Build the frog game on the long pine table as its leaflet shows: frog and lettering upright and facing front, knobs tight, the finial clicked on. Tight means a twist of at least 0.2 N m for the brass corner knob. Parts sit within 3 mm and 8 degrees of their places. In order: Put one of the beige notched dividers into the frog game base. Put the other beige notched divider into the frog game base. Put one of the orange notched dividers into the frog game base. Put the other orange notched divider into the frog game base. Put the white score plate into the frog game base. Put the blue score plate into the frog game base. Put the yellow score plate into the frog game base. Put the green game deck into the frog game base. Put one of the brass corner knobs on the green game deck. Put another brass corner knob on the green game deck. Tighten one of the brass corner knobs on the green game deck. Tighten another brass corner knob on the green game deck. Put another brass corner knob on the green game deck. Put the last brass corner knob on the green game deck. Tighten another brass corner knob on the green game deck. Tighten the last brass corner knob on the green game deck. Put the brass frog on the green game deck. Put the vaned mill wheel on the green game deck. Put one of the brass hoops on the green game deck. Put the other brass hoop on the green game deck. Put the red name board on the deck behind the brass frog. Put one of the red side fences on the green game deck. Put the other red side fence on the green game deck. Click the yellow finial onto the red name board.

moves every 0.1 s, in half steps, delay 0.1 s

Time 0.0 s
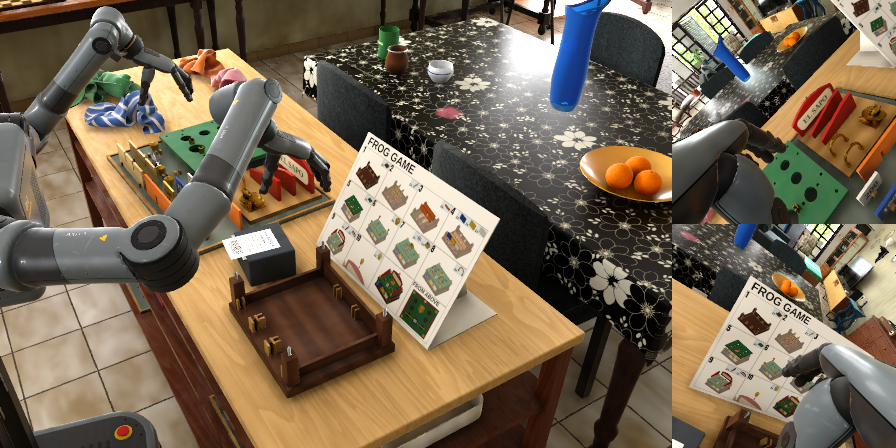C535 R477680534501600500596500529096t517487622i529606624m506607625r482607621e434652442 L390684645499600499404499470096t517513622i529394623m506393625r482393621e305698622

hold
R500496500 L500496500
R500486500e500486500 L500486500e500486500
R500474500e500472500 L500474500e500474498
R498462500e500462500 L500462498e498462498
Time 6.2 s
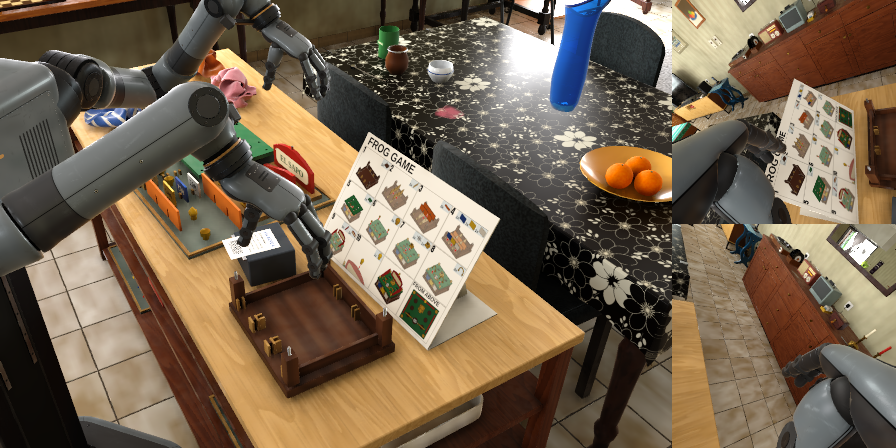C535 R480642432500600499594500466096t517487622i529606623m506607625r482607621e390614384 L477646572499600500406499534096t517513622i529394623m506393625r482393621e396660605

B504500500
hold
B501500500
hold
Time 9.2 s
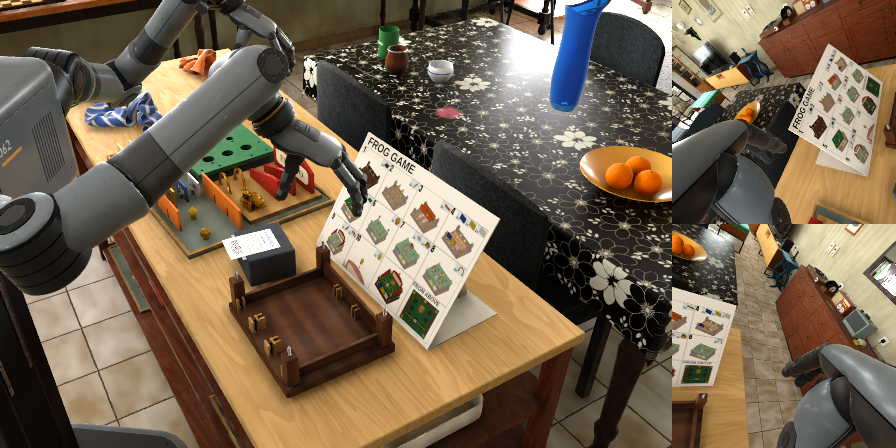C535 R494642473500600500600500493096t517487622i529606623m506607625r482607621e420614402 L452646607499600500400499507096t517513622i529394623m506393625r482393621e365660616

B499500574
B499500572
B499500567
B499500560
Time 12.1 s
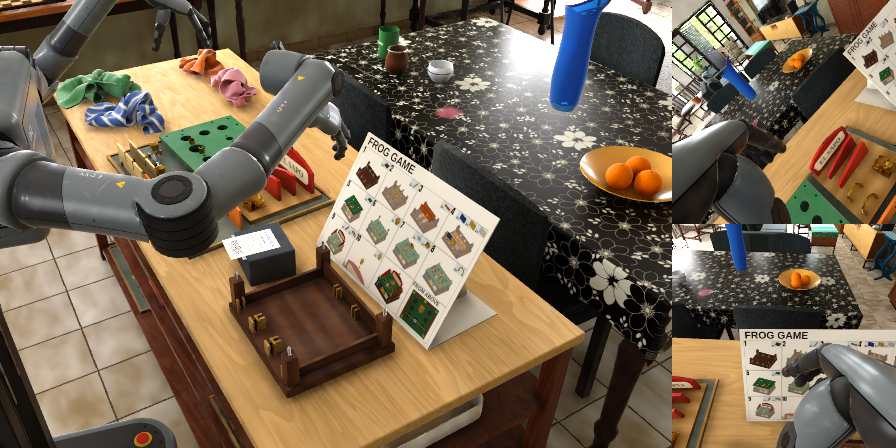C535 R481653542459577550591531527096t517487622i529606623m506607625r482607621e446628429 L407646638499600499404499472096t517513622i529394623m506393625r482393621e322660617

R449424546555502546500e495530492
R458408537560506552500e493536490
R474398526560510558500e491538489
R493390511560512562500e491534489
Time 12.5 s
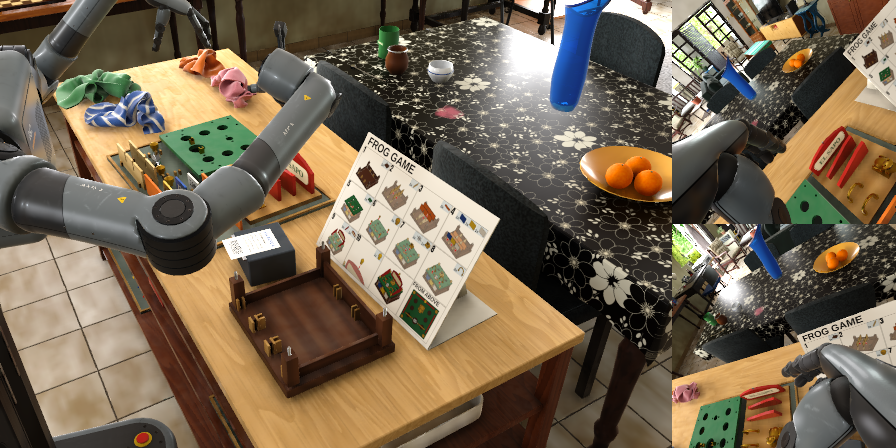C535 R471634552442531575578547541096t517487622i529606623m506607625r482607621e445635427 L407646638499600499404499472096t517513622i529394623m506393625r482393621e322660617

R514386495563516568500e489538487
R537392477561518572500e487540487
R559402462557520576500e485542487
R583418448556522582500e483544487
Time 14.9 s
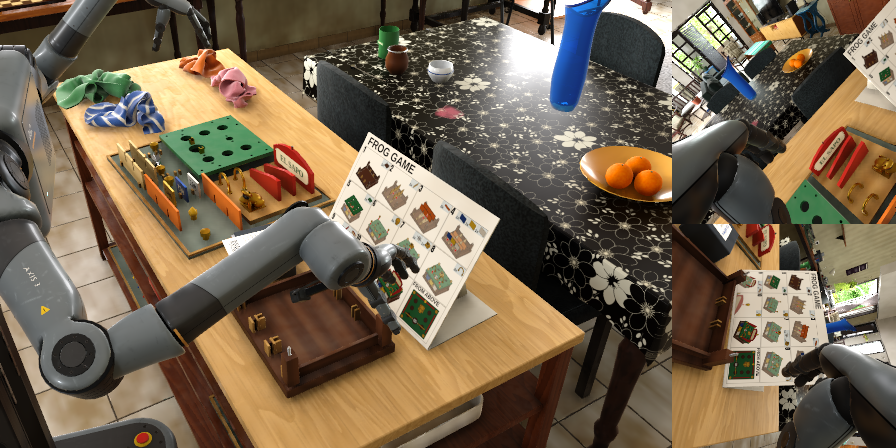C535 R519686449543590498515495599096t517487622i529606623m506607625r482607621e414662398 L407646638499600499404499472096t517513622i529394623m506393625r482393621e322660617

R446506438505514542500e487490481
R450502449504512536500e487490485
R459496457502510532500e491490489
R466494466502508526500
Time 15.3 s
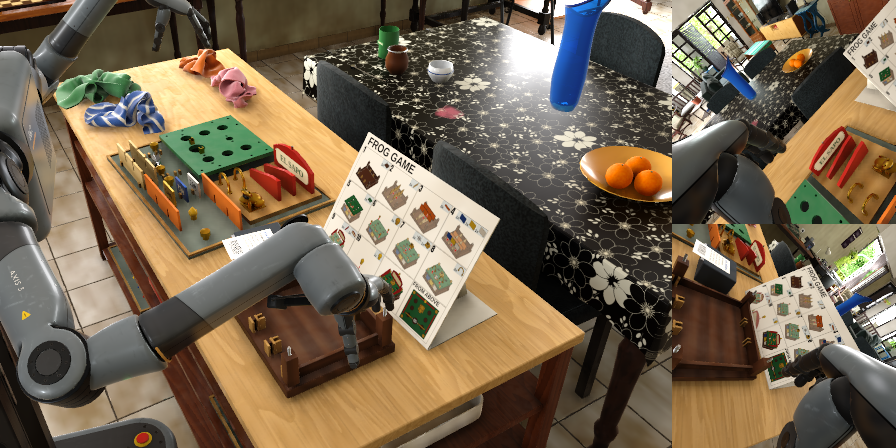C535 R507688437517599499526497597096t517487622i529606623m506607625r482607621e411661395 L407646638499600499404499472096t517513622i529394623m506393625r482393621e322660617

R472496474501506520500
R481496481501504514500
R489498489
hold
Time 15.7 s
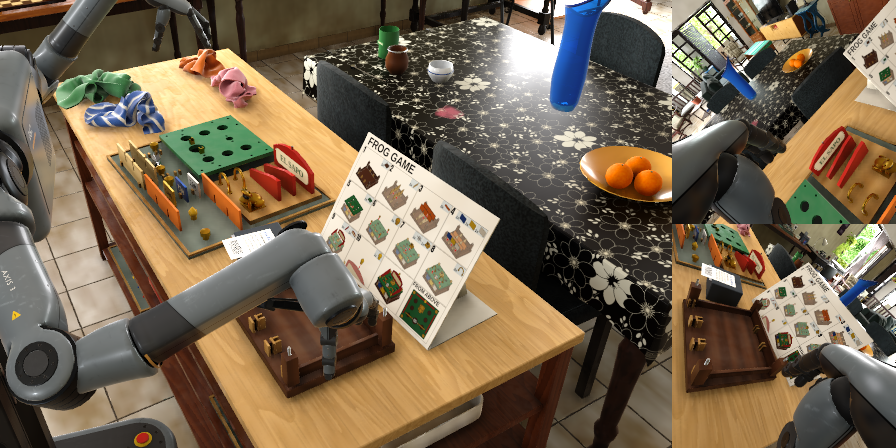C535 R499687431501600500531499595096t517487622i529606623m506607625r482607621e409659393 L407646638499600499404499472096t517513622i529394623m506393625r482393621e322660617

hold
hold
hold
Lr500505501
Lr502527499
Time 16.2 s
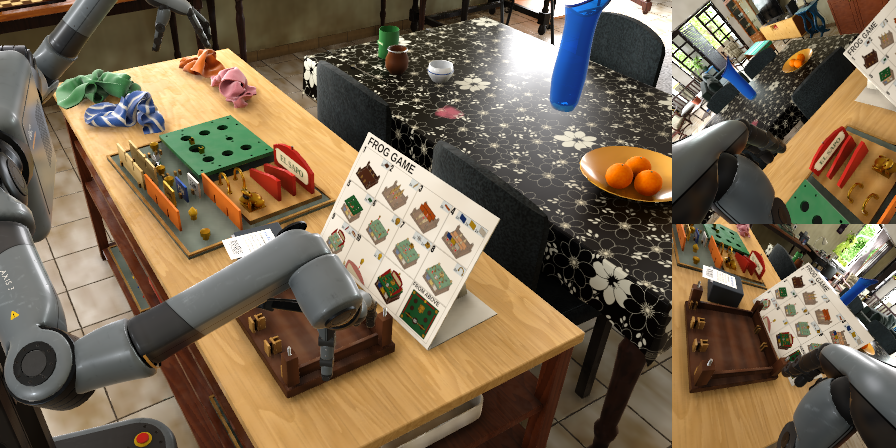C535 R499687431501600500530500595096t517487622i529606623m506607625r482607621e409659393 L407646638499600499404499472096t517513622i529394623m506393625r482393621e322660617

Lr505559479
Lr504559453
R500500500500500502500 Lr502537449
hold
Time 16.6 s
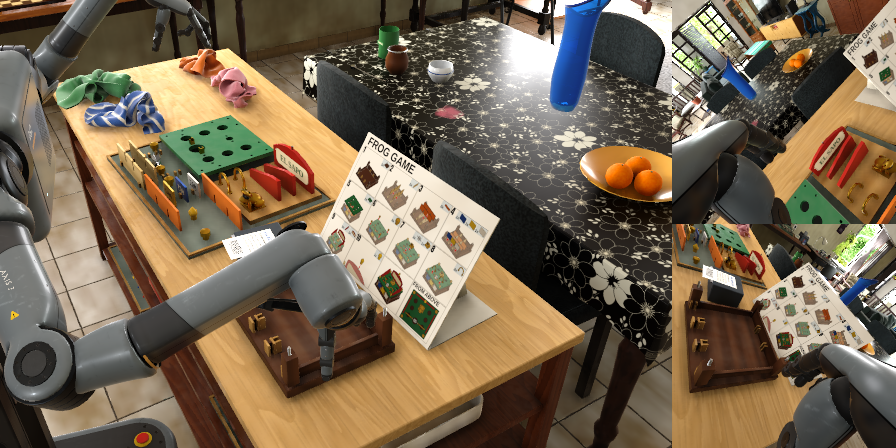C535 R499687431500600500530500595096t517487622i529606623m506607625r482607621e410659393 L407646638499600499404499472096t517513622i529394623m506393625r487459580e322660617

hold
Lr500500496
L494510502t500496501i500504501m500504500
L481534509500496500500t500490502i499509501m500510500
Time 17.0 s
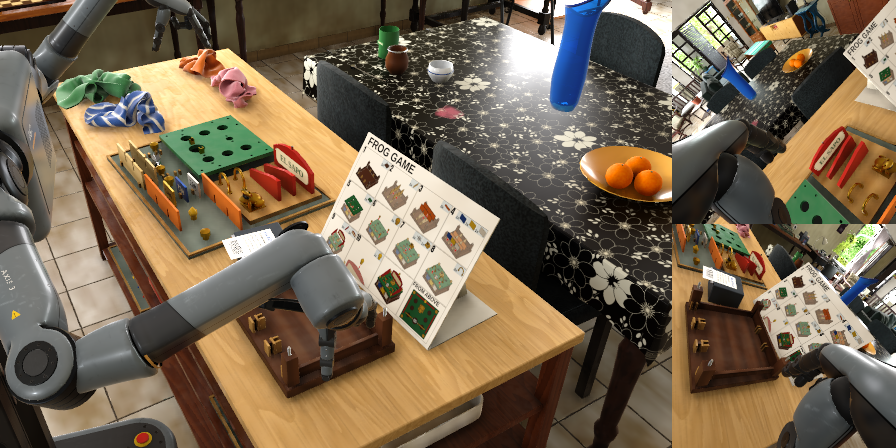C535 R499687431500600500530500595096t517487622i529606623m506607625r482607621e410659393 L407646638499600499404499472096t517513622i529394624m506393625r487460568e322660617

L467556514500492500500t500489501i499511501m500512500
L455574519500490502500t500488501i499512500m500512500
L450582524500490502500t500488500i499512500m500512500
L450584524500490502500t500488500i499511500m500512500
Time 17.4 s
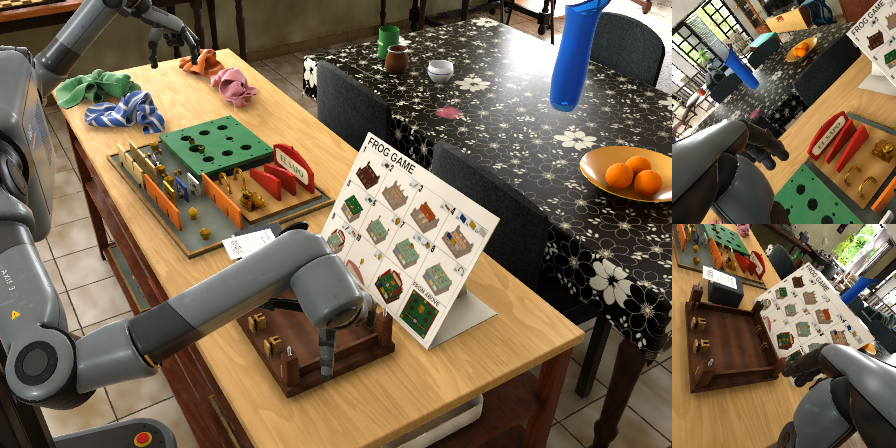C535 R499687431500600500530500595096t517487622i529606623m506607625r482607621e410659393 L397662642499600499406499466072t517498624i527410625m506409625r487460567e312670607

L451586521500490502500t500488500i499512500m500512500
L451586521500490502500t500489500i499512500m500512500
L449586522500490502500t500490500i499512500m500512500
L450586524500490500500t500491500i499512500m500512500
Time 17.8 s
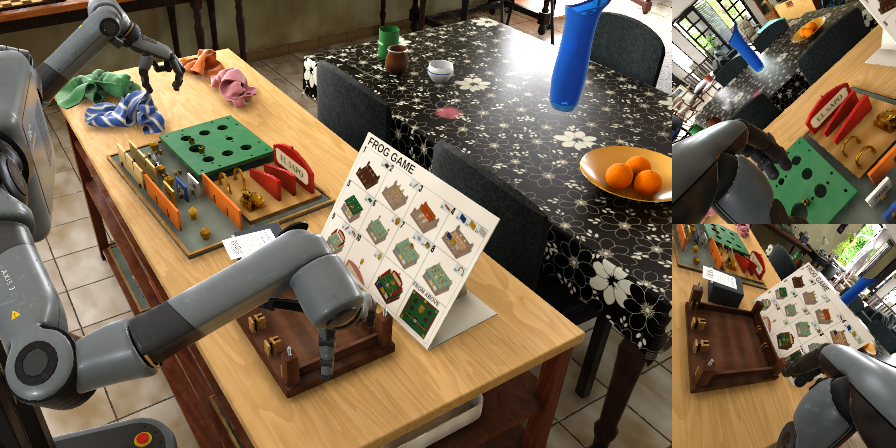C535 R499687431500600500530500595096t517487622i529606623m506607625r482607621e410659393 L388679647498600499409498459046t517485624i526423625m506422625r487460567e305676597

L450586524500490500500t500491500i499511500m500512500
L449586522500490502500t500491500i499506500m500505500
L449586522500490502500t500491500i500504500m500505500
L452584523500490502500t500493499i500506499m500505499r500499499
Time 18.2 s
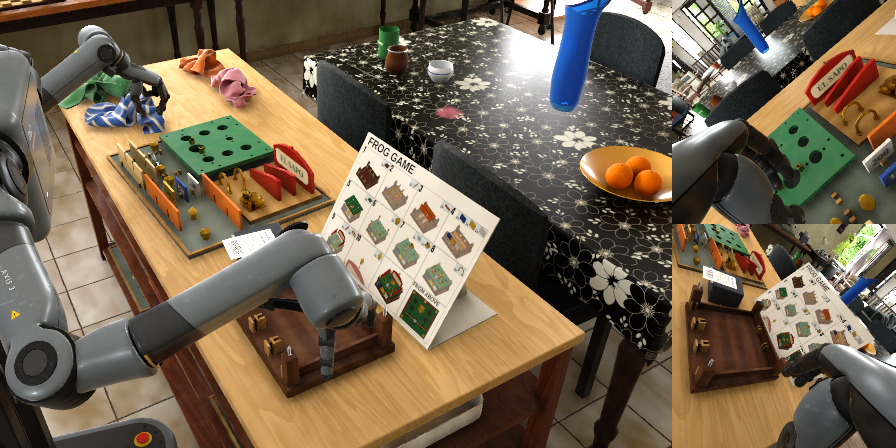C535 R499687431500600500530500595096t517487622i529606623m506607625r482607621e410659393 L377698652498600498412497452024t517475624i525435625m506434625r487460567e299680584

L452586523500490502500t500500499i500502500m500501500r500499500
L451584521500490502500t500498499i500501499m500501499
L455576519500492500500t500499500i500498500m500499500
L473558512500494500500
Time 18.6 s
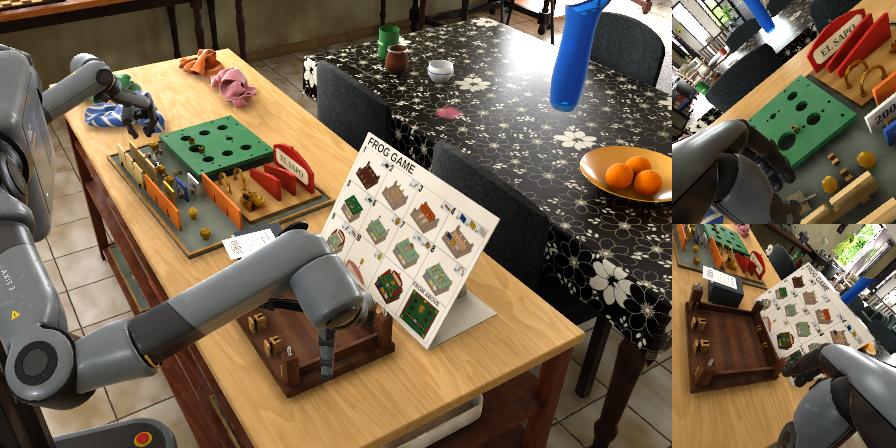C535 R499687431500600500530500595096t517487622i529606623m506607625r482607621e410659393 L366717657497600498416496446018t517471623i525438624m506436624r487459567e296683576

L488538505
L496518500
hold
hold
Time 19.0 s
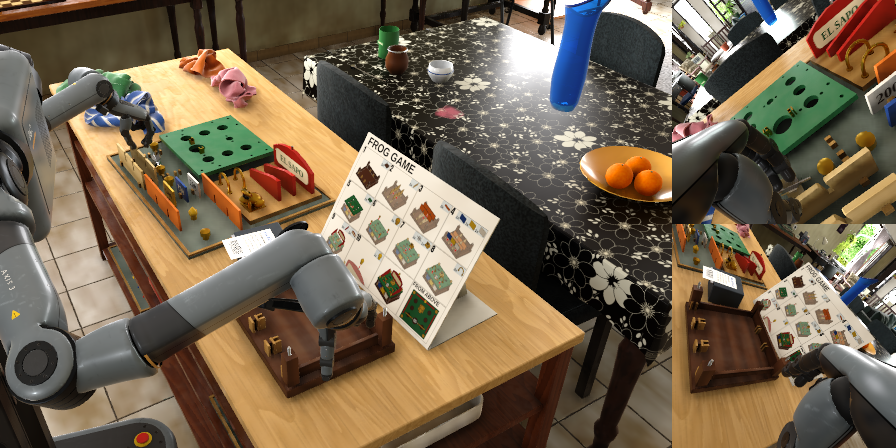C535 R499687431500600500530500595096t517487622i529606623m506607625r482607621e410659393 L363724658497600498417496444017t517470623i525437624m506436624r487459567e297684573

L500514498
L502532498
L502536498
L502532498
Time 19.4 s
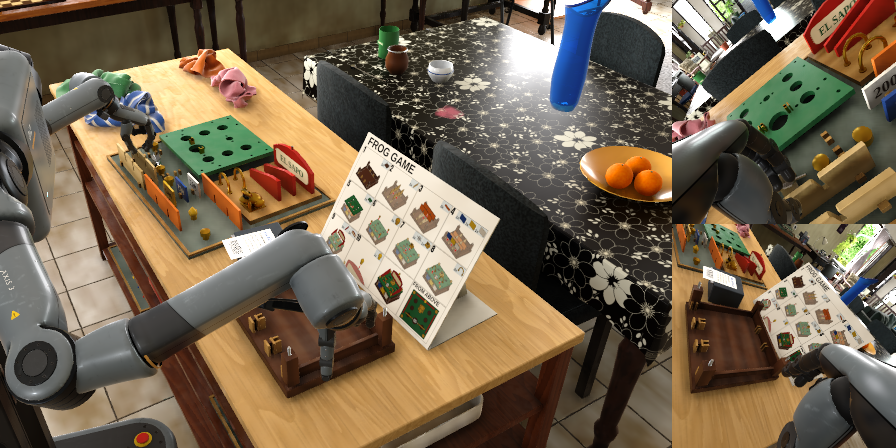C535 R499687431500600500530500595096t517487622i529606623m506607625r482607621e410659393 L364728658497600498417496445017t517469623i525437624m506436624r487459567e297684572

L500520500
hold
hold
hold
Lt500496500i500504500m500504500
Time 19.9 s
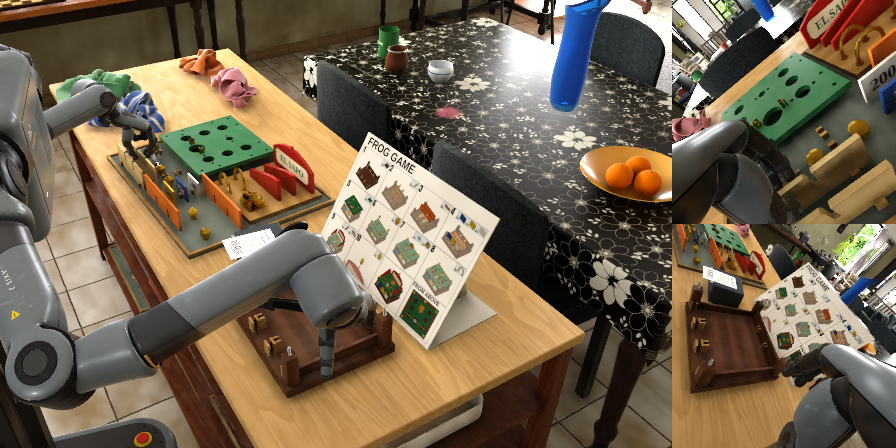C535 R499687431500600500530500595096t517487622i529606623m506607625r482607621e410659393 L364732657497600498417496444017t517469623i525437624m506436624r487459567e298685571

hold
Li500504500m500504500
Lt500497500i500505500m500504500
Lt500497500m500504500
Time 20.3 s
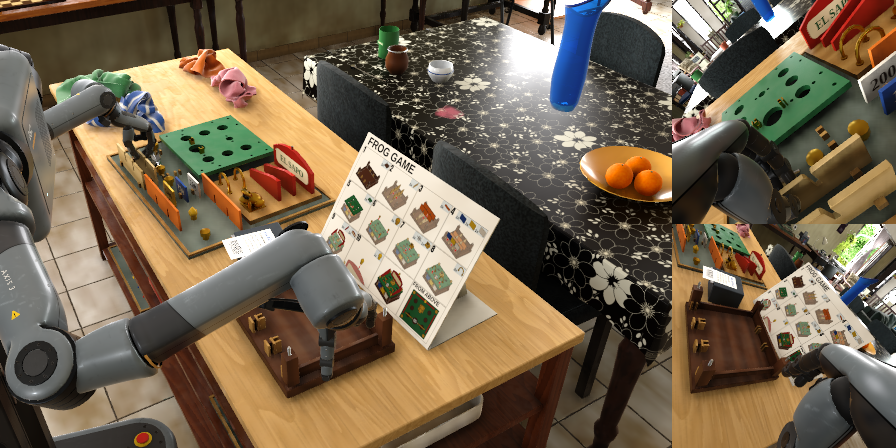C535 R499687431500600500530500595096t517487622i529606623m506607625r482607621e410659393 L364732657497600498417496444008t517465623i525441625m506441624r487459567e298685571

Li500505500m500505500
Lt500497500i500505500m500505500
Lt500501500i500501500m500499500
Lt500493498i500503499m500502499r500500499
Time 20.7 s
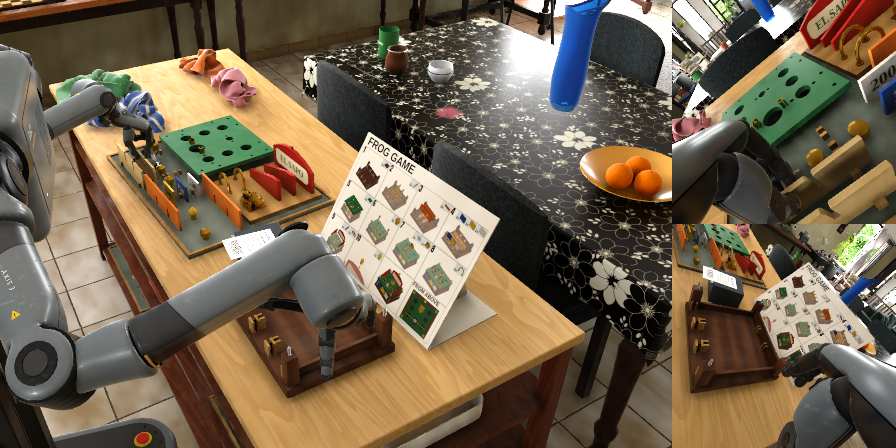C535 R499687431500600500530500595096t517487622i529606623m506607625r482607621e410659393 L364732657497600498417496444004t517465624i524445625m506445625r487459567e298685571

Lt501485495i500506497m500505497r500500497
Lt502480493i499509496m500508496
Lt502482493m500508496r500500497
Lt502482493i499510496m500509496r500500497
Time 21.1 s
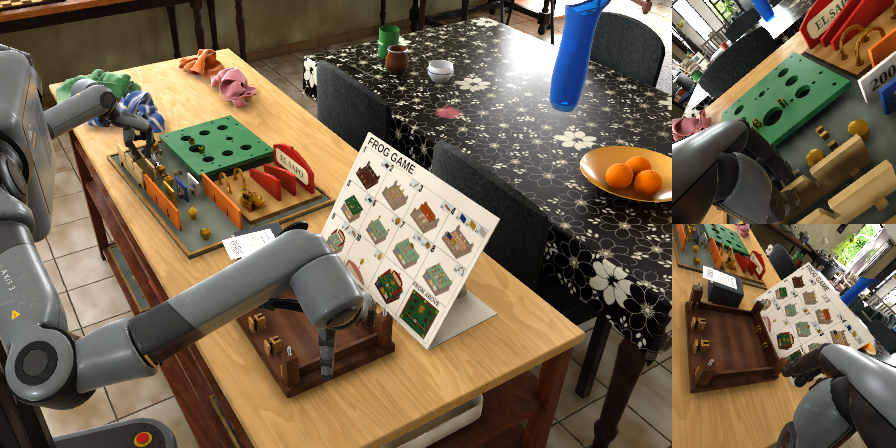C535 R499687431500600500530500595096t517487622i529606623m506607625r482607621e410659393 L364732657497600498417496444001t517462623i524445625m506445624r487459564e298685571

Lr500500497
Lr500500497
Lr500500497
hold
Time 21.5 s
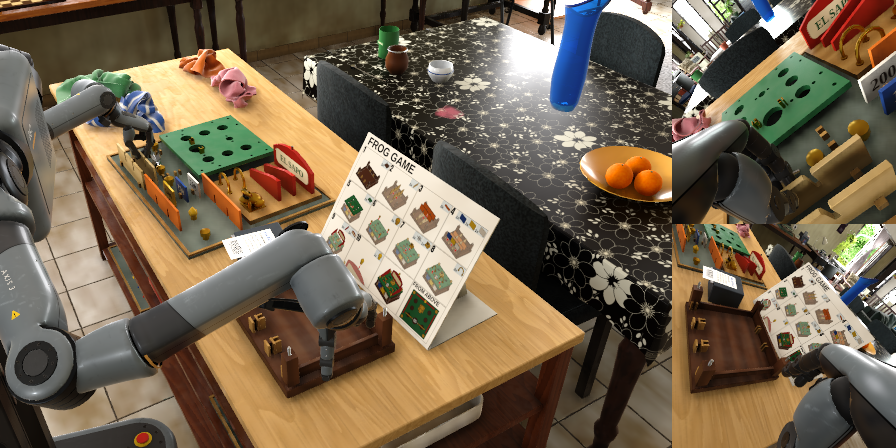C535 R499687431500600500530500595096t517487622i529606623m506607625r482607621e410659393 L364732657497600498417496445001t517462623i524445625m506445624r487459560e298685571

L500490500t503483493r500499497
L500474500
L500454500
L498434500r500499499
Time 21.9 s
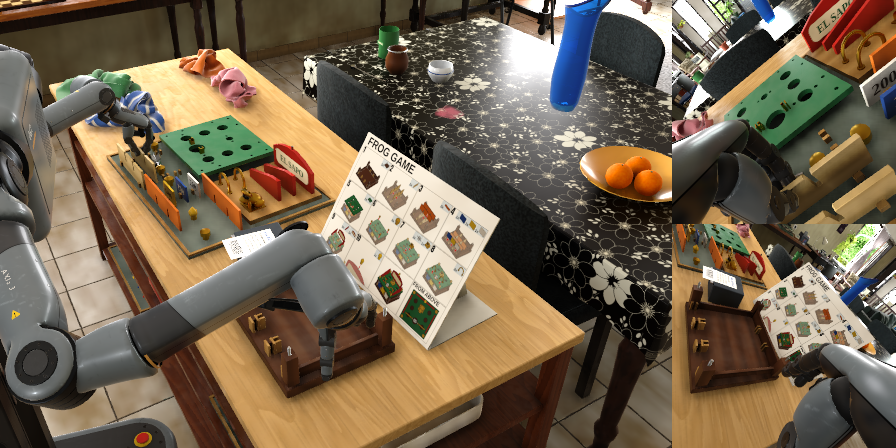C535 R499687431500600500530500595096t517487622i529606623m506607625r482607621e410659393 L364728657497600498417496445001t517462623i524445625m506445624r487458557e297685572

L502418498
L506406496
L521408485500506500500
L544422465500514500500
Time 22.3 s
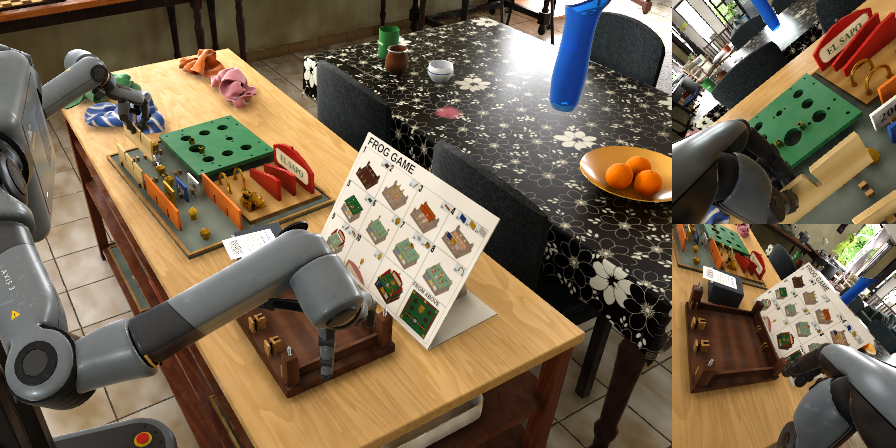C535 R499687431500600500530500595096t517487622i529606623m506607625r482607621e410659393 L366707656497600498416497446001t517462623i524445625m506445624r486457557e294681577

L563444450498518500500
L574466441498522498500
L580482436500524498500
L582490434500524498500
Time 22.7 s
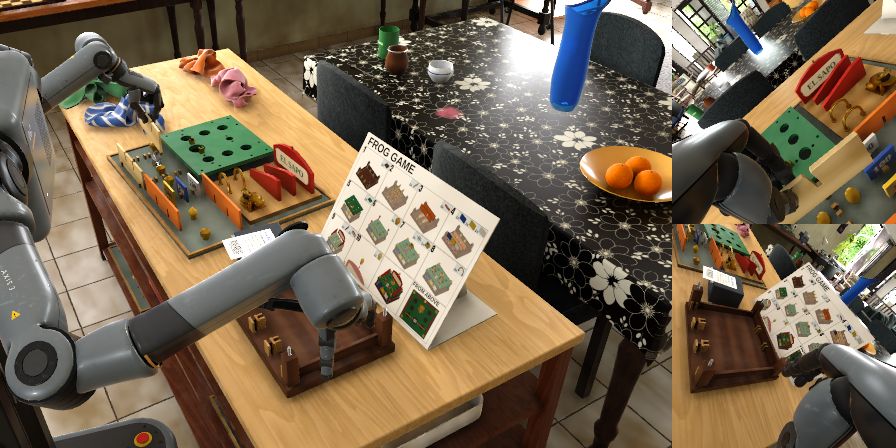C535 R499687431500600500530500595096t517487622i529606623m506607625r482607621e410659393 L379699645497600498409497458001t517462623i524445625m506445624r486457557e296680580

L582496434500524498500
L582498434500524498500
L582498432500524498500e538512523
L582500434500524498500
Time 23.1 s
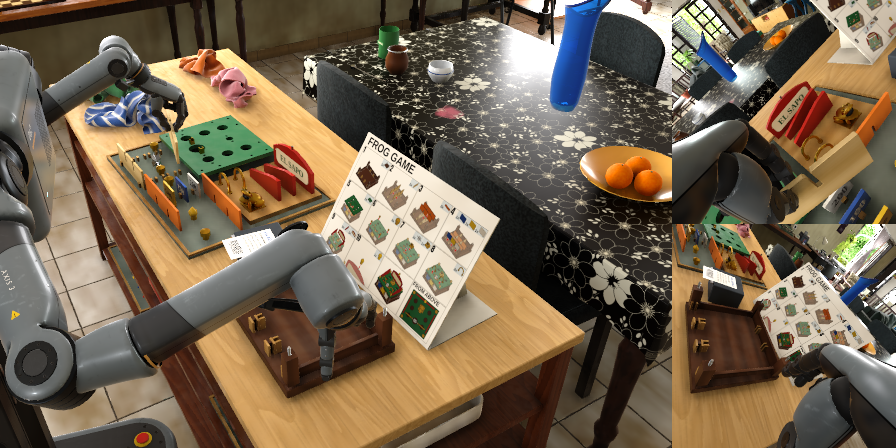C535 R499687431500600500530500595096t517487622i529606623m506607625r482607621e410659393 L399698628498600499403498477001t517462623i524445625m506445624r486457557e303682586

L582500432500524498500
L580498432500524498500
L577498430498524498500
L577500428498524498500
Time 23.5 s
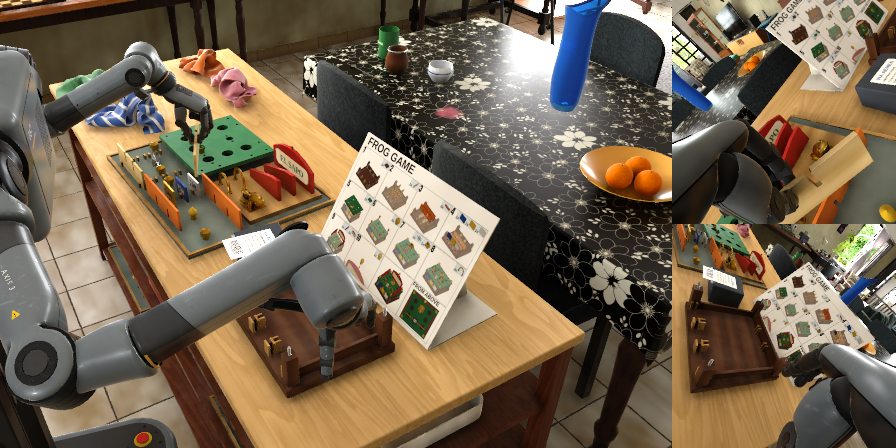C535 R499687431500600500530500595096t517487622i529606623m506607625r482607621e410659393 L417697613498600499400498496000t517462623i524445625m506445624r486457557e314683593

L575500427500524498500
L573500423500524496500
L571498421500524496500
L567498421500524498500e569510509
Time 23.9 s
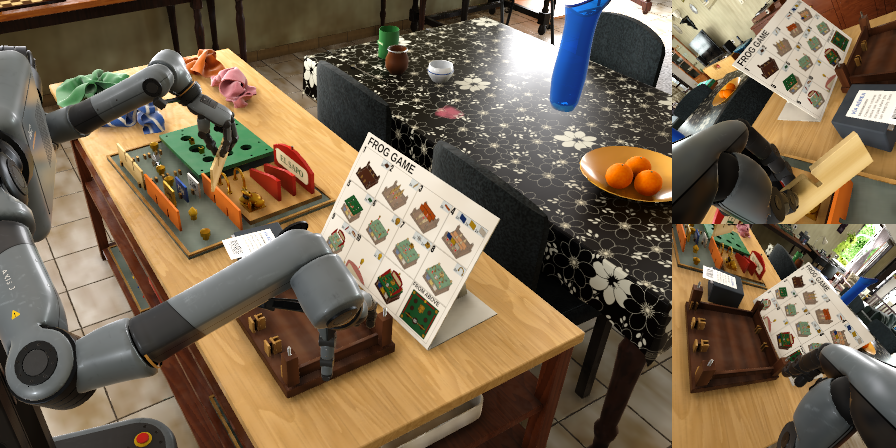C535 R499687431500600500530500595096t517487622i529606623m506607625r482607621e410659393 L431698598499600500401499512000t517462623i524445625m506445624r486457557e324684598

L565500419498526498500
L564500415498526498500
L562498413498524498500
L560498414498524496500
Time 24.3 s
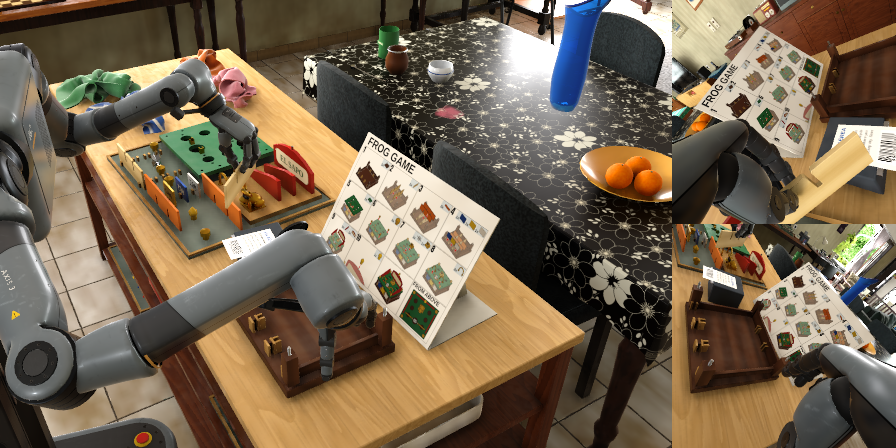C535 R499687431500600500530500595096t517487622i529606623m506607625r482607621e410659393 L447697577500600499406500533000t517462623i524445625m506445624r486457557e344686599

L556498412500524496500
L554498410500524498500
L552498410498524498500e572502475
L550500406498524498500e570500469
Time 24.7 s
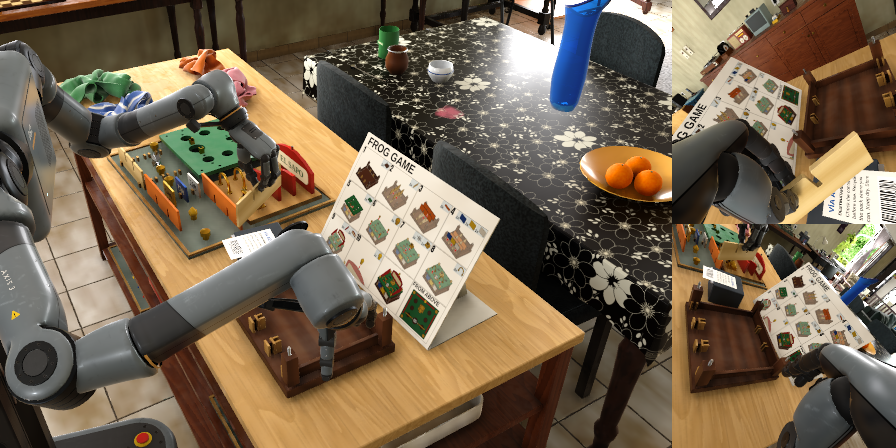C535 R499687431500600500530500595096t517487622i529606623m506607625r482607621e410659393 L459697557501600499414501551000t517462623i524445625m506445624r486457557e361685596

L546500407498524498500e568496469
L544498407498524498500e566492467
L544498405498524498500
L541498403498524498500
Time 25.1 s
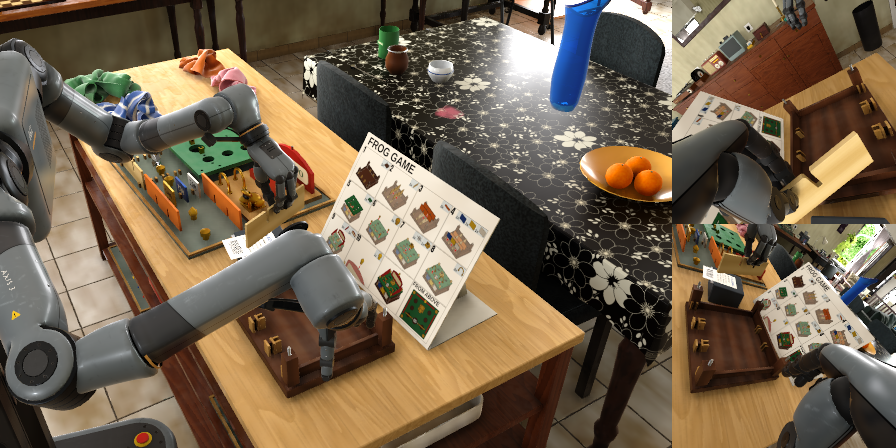C535 R499687431500600500530500595096t517487622i529606623m506607625r482607621e410659393 L467697538501600499423502564000t517462623i524445625m506445624r486457557e372684590

L542500405498524496500
L542500405498524496500
L542498405498524498500
L542498405498522498500
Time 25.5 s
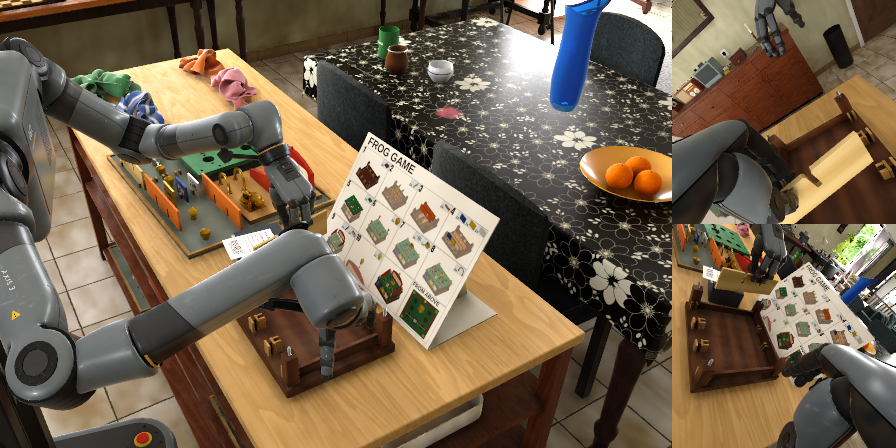C535 R499687431500600500530500595096t517487622i529606623m506607625r482607621e410659393 L478697514502600498439503579000t517462623i524445625m506445624r486457557e391678578

L540504405498522498500e561454460
L538512409498522498500e562438476
L533526428498518498500e551442480
L525546450498512498500e530468474
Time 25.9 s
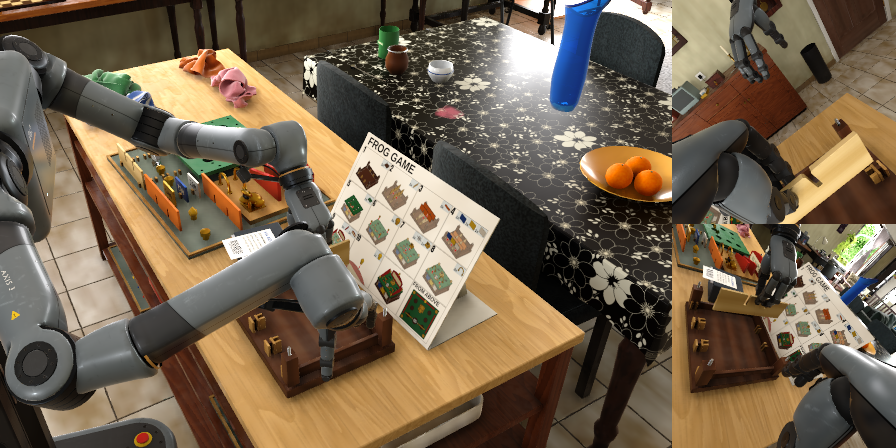C535 R499688431500600500531500595096t517487622i529606623m506607625r482607621e410659393 L486701495501600497452503588000t517462623i524445625m506445624r486457557e404666570

L514556469498508498500e510494473
L505552486
L502538496
L500516502
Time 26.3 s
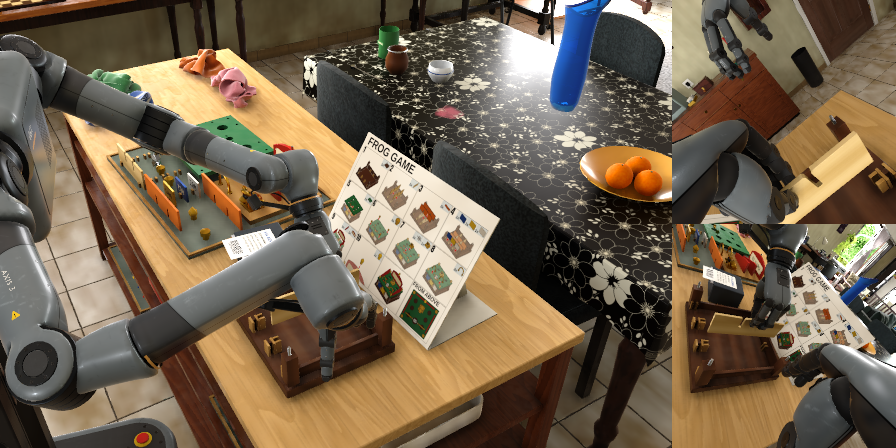C535 R499688431500600500530500595096t517487622i529606623m506607625r482607621e410659393 L488711490502600497455504589000t517462623i524445625m506445624r486457557e405666565

hold
hold
hold
L498506500500500498500
L496514500500500496500t503484494i499511495m500509495
